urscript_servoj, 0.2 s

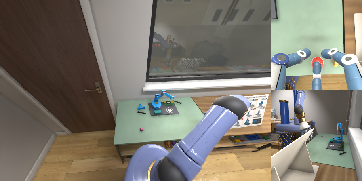R joints 55 51 -14 76 38 51 37, 401 -504 938, 34 0 -94, -53 -83 -19, 24, tips 0 -22 147, 17 10 147, -16 10 147. Torso joints 590. Base. Camera 24 145 1622, 75 -6 -66, -8 -100 0
servoj([0.9573, 0.8949, -0.2415, 1.3244, 0.6641, 0.8835, 0.6527])
rq_move(212)
set_thumb([0.000, -0.022, 0.147])
set_index([0.017, 0.010, 0.147])
set_middle([-0.016, 0.010, 0.147])
set_torso([0.590])
set_base([0.000, 0.000, 0.0000])

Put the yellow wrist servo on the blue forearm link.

servoj([0.9828, 1.0251, -0.2772, 1.0869, 0.5178, 1.0050, 0.5194])
rq_move(222)
set_thumb([0.000, -0.020, 0.147])
set_index([0.016, 0.009, 0.147])
set_middle([-0.015, 0.009, 0.147])
